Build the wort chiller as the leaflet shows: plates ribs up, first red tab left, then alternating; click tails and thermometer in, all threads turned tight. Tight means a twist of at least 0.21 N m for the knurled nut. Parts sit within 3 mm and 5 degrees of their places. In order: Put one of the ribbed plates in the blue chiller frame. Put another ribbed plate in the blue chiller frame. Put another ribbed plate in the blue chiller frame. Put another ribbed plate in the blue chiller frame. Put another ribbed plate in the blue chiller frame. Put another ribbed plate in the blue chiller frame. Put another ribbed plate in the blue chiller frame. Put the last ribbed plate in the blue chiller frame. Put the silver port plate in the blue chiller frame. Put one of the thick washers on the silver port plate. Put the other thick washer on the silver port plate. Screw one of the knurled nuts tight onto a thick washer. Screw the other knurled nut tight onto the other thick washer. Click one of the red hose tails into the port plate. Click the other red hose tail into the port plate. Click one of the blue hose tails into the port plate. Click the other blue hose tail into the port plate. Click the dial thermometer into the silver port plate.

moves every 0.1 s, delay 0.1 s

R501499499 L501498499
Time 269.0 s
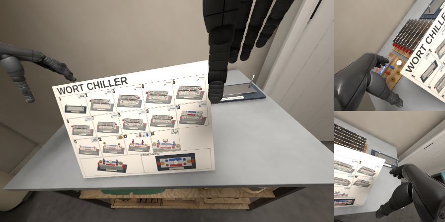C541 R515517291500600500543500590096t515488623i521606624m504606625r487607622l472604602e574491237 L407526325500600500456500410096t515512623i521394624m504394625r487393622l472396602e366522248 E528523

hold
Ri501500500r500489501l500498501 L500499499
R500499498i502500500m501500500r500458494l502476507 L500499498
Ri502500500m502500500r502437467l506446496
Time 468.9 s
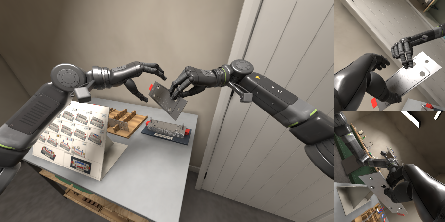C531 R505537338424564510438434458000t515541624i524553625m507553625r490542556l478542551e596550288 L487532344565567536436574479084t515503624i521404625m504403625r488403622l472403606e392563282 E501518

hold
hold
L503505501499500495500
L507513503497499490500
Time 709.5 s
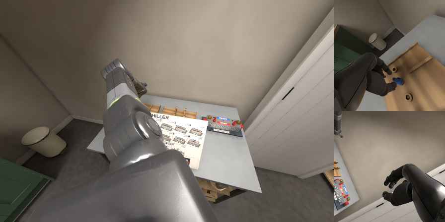C544 R614528272514574565459444572014t515532624i524561626m506562625r490540566l479539560e602540156 L429654424500600500596499471010t515471625i515435625m506457574r490460566l478461560e448551359 E567544

hold
L500508500500499500500
L501517500
L501520500
L501513500
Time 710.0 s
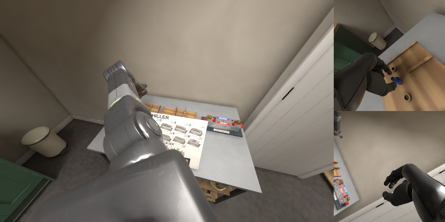C544 R614528272514574565459444572014t515532624i524561626m506561625r490540566l479539560e602540157 L429657424501600500596499472010t515471625i515435625m506457574r490460566l478461560e450554359 E567544

L500506499
hold
hold
hold
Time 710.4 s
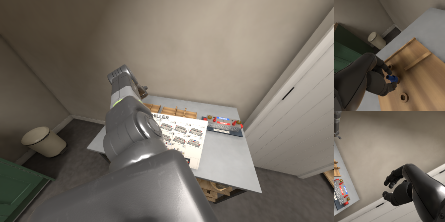C544 R614528272514574565459444572014t515532624i524561626m506562625r490540566l479539560e602540156 L429661424501600500596499472010t515471625i515435625m506457574r490460566l478461560e452558360 E567544

hold
Lt500494500i500504500
hold
Lt500494500i500504500
Lt500495500i501505500
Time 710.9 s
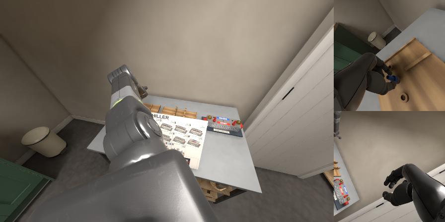C544 R614528272514574565459444572014t515532624i524561626m506561625r490540566l479539560e602540156 L429661424500600500596499472005t515467625i515438625m506456574r490460566l478461560e452558360 E567544

Lt500495500
Lt500498499i500501499
Lt501492497i501507498m500500499r500500499l500500499
Lt501486494i502513495m500500497r500500497l501500497
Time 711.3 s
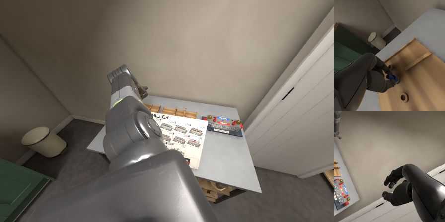C544 R614528272514574565459444572014t515532624i524561626m506561625r490540566l479539560e602540156 L429661424500600500596499472001t515465625i516440626m506456574r490460566l478461560e451558360 E567544

Lt502483494i503517494
Lm500500497r500500497l501499497
L501498499m500500497r500500497l501499497
L501496499m500500497
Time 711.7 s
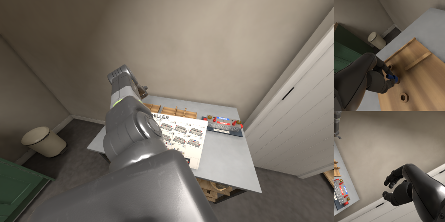C544 R614528272514574565459444572014t515532624i524561626m506561625r490540566l479539560e602540156 L429661424501600500596499472000t515463624i517441625m506456571r490460563l479461556e452558360 E567544

L500492499m500500497r500500497l500500498
L500489499
L501484499m500500497r500499497l500500498
L501478499
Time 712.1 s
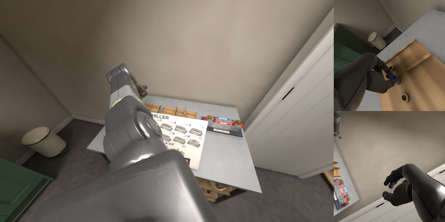C544 R614528272514574565459444572014t515532624i524561626m506562625r490540566l479539560e602540156 L429659424500600500596500472000t515463624i517441625m506456568r490460559l479460554e450556359 E567544

L508471498500501500500m500500497r500499498l500499498
L522467494500504500500
L542471491500507500500m500499498r499499499l500499499
L557482488500509500500
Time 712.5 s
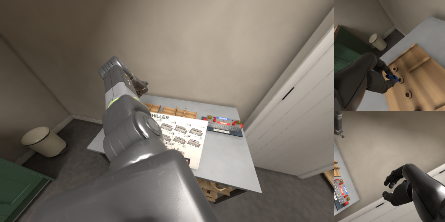C544 R614528272514574565459444572014t515532624i524561626m506562625r490540566l479539560e603540156 L433649423500600500595500470000t515463624i517441625m506456564r490459557l478459551e446547357 E567544

L567492487500510500500
L569496487500511500500m500500499r500499499l500499500
L571496487500511500500
L570496487500511500500
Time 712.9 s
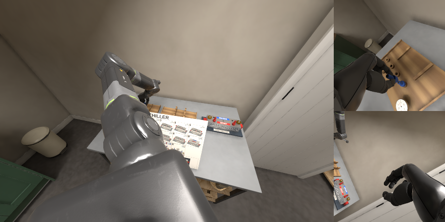C544 R614528272514574565459444572014t515532624i524561626m506561625r490540566l479539560e602540157 L457644419500600500590500457000t515463624i517441625m506455563r490458556l478459551e446546357 E567544

L570495486500511500500
L569495486500511500500
L569495486500511499500
L569496486499511499500
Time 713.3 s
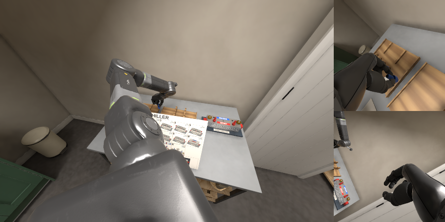C544 R614528272514574565459444572014t515532624i524561626m506561625r490540566l479539560e602540156 L485642414500600500583500444000t515463624i517441625m506455563r490457556l478458551e452553360 E567544

L569496486500511500500e533523508
L568495487500511500500e538523507
L570494487500511500500
L568496486500511500500
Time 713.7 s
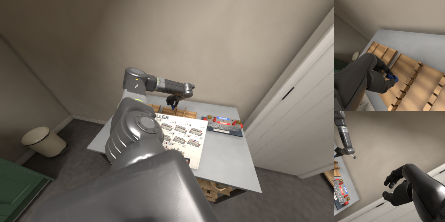C544 R614528272514574565460444572014t515532624i524561626m506562625r490540566l479539560e602540156 L513640409500600500573500432000t515463624i517441625m506455563r490457556l478458551e464562363 E567544

L568495486500511500500t503484494
L568494486500511499500
L568494486500511499500
L568495486501511499500e554509492
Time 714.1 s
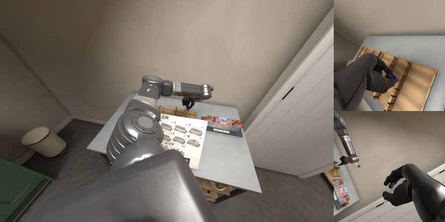C544 R614528272514574565460444572014t515532624i524561626m506561625r490540566l479539560e602540157 L541639404500600499562499421000t516463624i517441625m506455563r490457556l478458551e482571363 E567544

L568495485501511500500
L568494486501511500500
L564498486500510500500
L559503488500509499500
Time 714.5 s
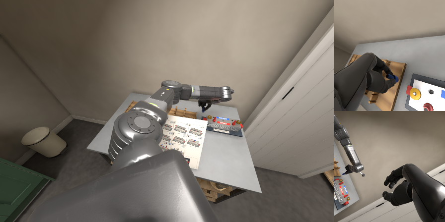C544 R614528272514574565460444572014t515532624i524561626m506561625r490540566l479539560e602540157 L568637399500600499549499413000t516463624i517441625m506455563r490457556l478458551e505575359 E567544

L543511491501507499500
L522518495501504499500
L505517498
L499510500
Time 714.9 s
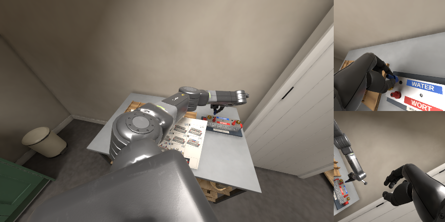C544 R613528272514574565460444572014t515532624i524561626m506561625r490540566l479539560e601539157 L586641395500600499540499408000t516463624i517441625m506455563r490457556l478458551e521577350 E567544

L498502500
hold
hold
hold
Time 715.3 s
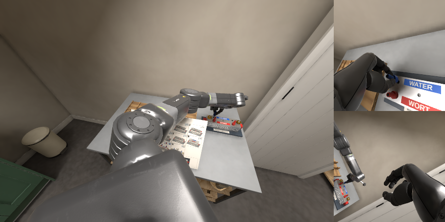C544 R613528272514574565460444572014t515532624i524561626m506561625r490540566l479539560e602539156 L587644395500600499540499408000t516463624i517441625m506455563r490457556l478458551e522578349 E567544

hold
hold
L498498499
hold
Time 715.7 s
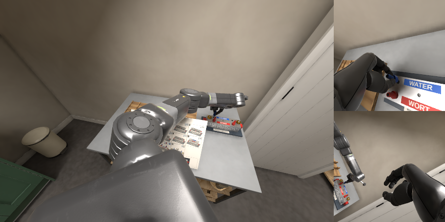C544 R613528272514574565460444572014t515532624i524561626m506561625r490540566l479539560e601539157 L586644395500600499540499408000t516463624i517441625m506455563r490457556l478458551e522578349 E567544

hold
L499499499t504485495
hold
L499499499501500501500
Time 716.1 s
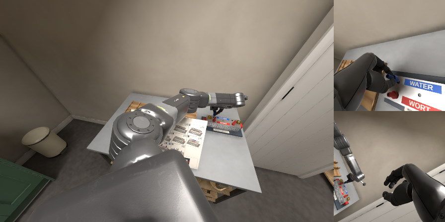C544 R613528272514574565460444572014t515532624i524561626m506561625r490540566l479539560e601539157 L586644395500600499540499408000t517463624i517441625m506455563r490457556l478458551e522578350 E567544

L500500497503501503500
L501502494505501505500t501484494
L501504495
L499505497502500501500
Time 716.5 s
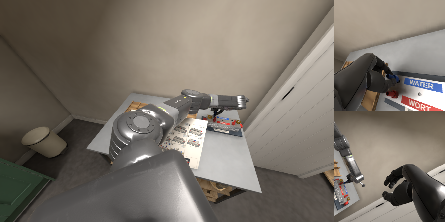C544 R613528272514574565460444572014t515532624i524561626m506562625r490540566l479539560e602539157 L586645394496600504539505408000t518463624i517441625m506455563r490457556l478458551e523579348 E567544

L498504499
L499502500t500485494
L499501500
L499501500
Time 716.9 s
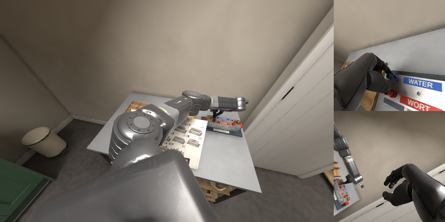C544 R613528272514574565460444572014t515532624i524561626m506562625r490540566l479539560e602539157 L586647394496600504539506408000t518463624i517441625m506455563r490457556l478458551e524580347 E567544

hold
L499501500
hold
hold
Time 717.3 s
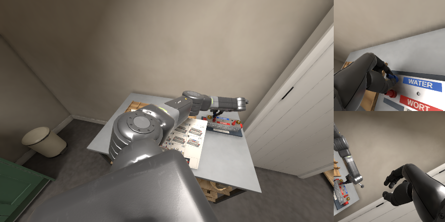C544 R613528272514574565460444572014t515532624i524561626m506562625r490540566l479539560e602540157 L586647395496600504539506408000t518463624i517441625m506455563r490457556l478458551e524580348 E567544

L499500499t499485495i502517493
L499500499
hold
hold
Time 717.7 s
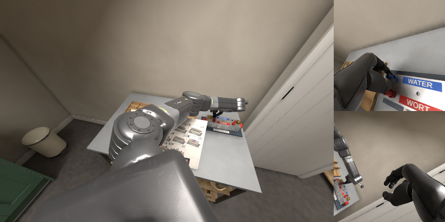C544 R613528272514574565460444572014t515532624i524561626m506562625r490540566l479539560e601540157 L586648394496600504539506408000t517463624i516442625m506455563r490457556l478458551e524581347 E567544

hold
hold
L499501499
L499503499
L499505499
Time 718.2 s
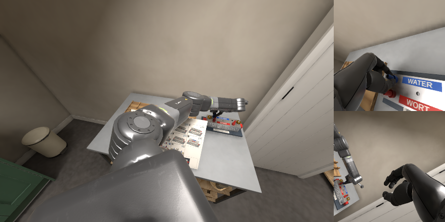C544 R613528272514574565460444572014t515532624i524561626m506561625r490540566l479539560e601539157 L586649394496600504539506408000t517463624i516442625m506455563r490457556l478458551e524581347 E567544

L499505499
L499506499
L499508499
L499510499
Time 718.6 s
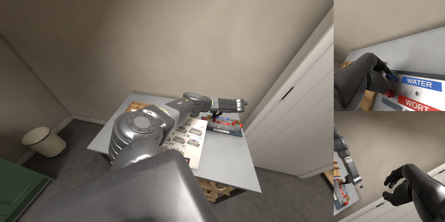C544 R613528272514574566460444572014t515532624i524561626m506561625r490540566l479539560e602540157 L587650395496600505540506408000t516463624i516442625m506455563r490457556l478458551e525581347 E567544

L499512499
L498514499
L498516500t501484494i503515494
L500501501500500500500
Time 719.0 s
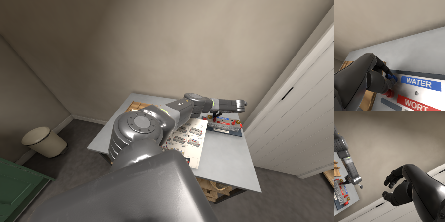C544 R614528272514574566460444572014t515532624i524561626m506562625r490540566l479539560e602540158 L587650395496600505540506408000t516463624i516442625m506455563r490457556l478458551e526582347 E567544

L499500501
hold
hold
hold
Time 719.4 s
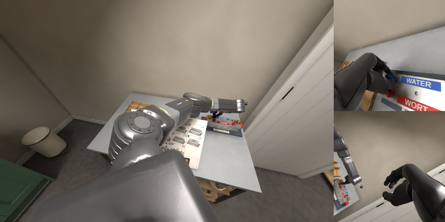C544 R614528272514574565460444572014t515532624i524561626m506562625r490540566l479539560e602540157 L587650394496600505540506408000t515463624i516441625m506455563r490457556l478458551e525582346 E567544

hold
L498498500500500501500
L498495500
L499495500
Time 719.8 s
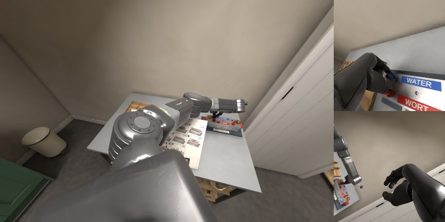C544 R614528272514574565460444572014t515532624i524561626m506561625r490540566l479539560e602540157 L586650394495600505540506408000t516463624i517441625m506455563r490457556l478458551e525582346 E567544

L499495500
hold
hold
hold
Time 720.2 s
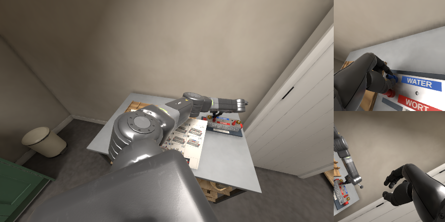C544 R613528272514574565460444572014t515532624i524561626m506562625r490540566l479539560e601539156 L586649394495600505540506408000t516463624i517441625m506455563r490457556l478458551e525581346 E567544

L499498499
hold
hold
hold
L499498499
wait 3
Lt501488496i501511496
Lt500497499i500503499
Lt500501500i500499500
Lt500501500i500499500
Lt500502500i500498500
L499499499t500502500i500498500
Lt500503500i500497500
Li500499500
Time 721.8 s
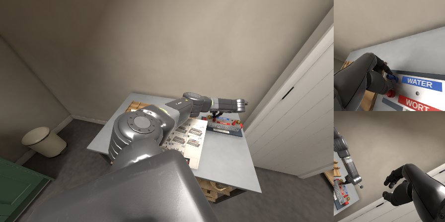C544 R613528272514574565460444572014t515532624i524561626m506561625r490540566l479539560e601539157 L586649394495600505540507408005t516466624i516438625m506455563r490457556l478458551e525582346 E567544

Lt499504500m500501505r500502503l500500502
Li499499500m500502507r500502506l501502505
L499496499m500501508r500502506l501503505
L499485499r500500502l501502505
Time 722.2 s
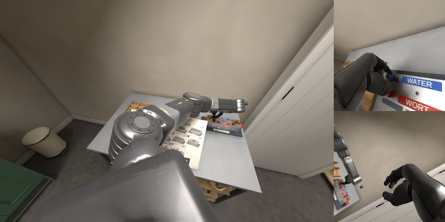C544 R613528272514574565460444572014t515532624i524561626m506561625r490540566l479539560e601539157 L586649394495600505540506408009t515470624i516436625m506457568r490459560l478459554e525582346 E567544

L496473501m500499504r500500502l500500503
L483467503499497499500m500500502r500500502l500500502
L465471506499494499500i500499500m500500502l500500502
L447483510500490499500r500500502
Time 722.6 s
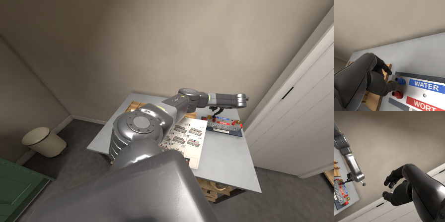C544 R613528272514574565460444572014t515532624i524561626m506561625r490540566l479539560e601539157 L582640395496600505542506409009t515471624i516436625m506457573r490460563l478461558e520579350 E567544

L435497512499488500500m500500501r500500502
L429505512499487500500r500500502e444496519
L428505512499487499500e444490517
L429505512499487499500
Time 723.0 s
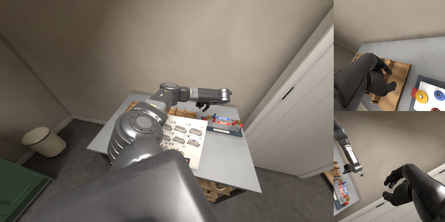C544 R613528272514574565459444572014t515532624i524561626m506562625r490540566l479539560e602540156 L557638399496600504556505417010t515471624i516435625m506457574r490460566l478461560e500577359 E567544

L430505512499487499500
L431505511499487500500
L430504511499487500500
L430504512499487499500
